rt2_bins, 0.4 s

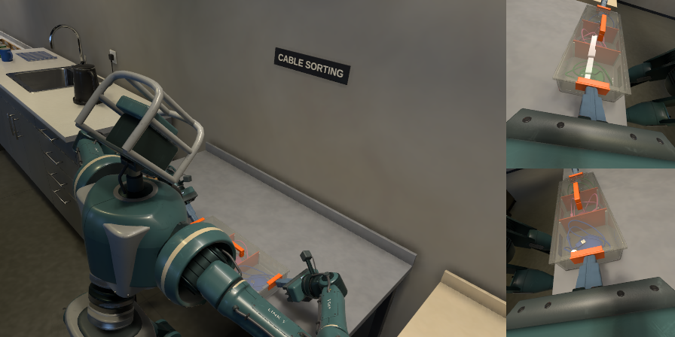R 365 -214 67, 1 82 -57, 100 0 1, 0. L 359 215 67, 2 -83 -56, -100 -1 -1, 0. Base. Camera -323 -706 917, 64 60 -48, 71 -70 7

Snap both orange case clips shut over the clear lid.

0 128 124 129 128 128 128 255 127 132 129 128 128 128 254 128 128 128
